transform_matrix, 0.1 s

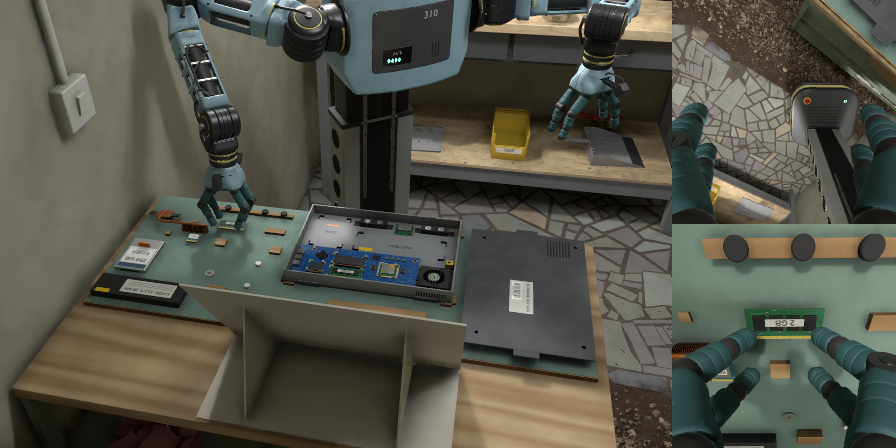R 210 -480 51, 12 -8 -99, 56 83 0, 41, tips 18 -29 131, 19 29 131, -19 28 131, -19 -28 131. L 415 269 219, 0 0 -100, 0 -100 0, 112, tips 19 66 131, 19 -66 131, -19 -66 131, -19 66 131. Base. Camera 1407 -665 925, -75 27 -60, 36 93 -3
right matrix: -0.819 0.561 0.118 0.210 0.555 0.828 -0.081 -0.480 -0.143 -0.001 -0.990 0.051; gripper: 0.041; thumb: 0.018 -0.029 0.131; index: 0.019 0.029 0.131; middle: -0.019 0.028 0.131; ring: -0.019 -0.028 0.131
left matrix: 1.000 0.000 0.000 0.415 0.000 -1.000 0.003 0.269 0.000 -0.003 -1.000 0.219; gripper: 0.112; thumb: 0.019 0.066 0.131; index: 0.019 -0.066 0.131; middle: -0.019 -0.066 0.131; ring: -0.019 0.066 0.131
base: 0.000 0.000 0.000

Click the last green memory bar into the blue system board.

right matrix: -0.820 0.561 0.118 0.210 0.555 0.828 -0.081 -0.480 -0.143 -0.001 -0.990 0.041; ring: -0.019 -0.029 0.131
left matrix: 1.000 0.000 0.001 0.415 0.000 -1.000 0.003 0.268 0.001 -0.003 -1.000 0.219
